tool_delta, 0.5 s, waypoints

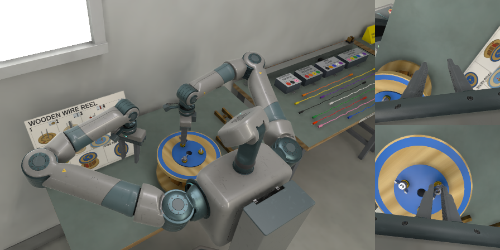R 66 1069 1013, 0 100 0, 1 0 100, 18. L -156 1047 870, 0 100 0, -95 0 31, 48. Base. Camera 2115, 5 69 72, 100 -8 0

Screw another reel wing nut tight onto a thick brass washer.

R499501501500500500490 L498498500 B500500500
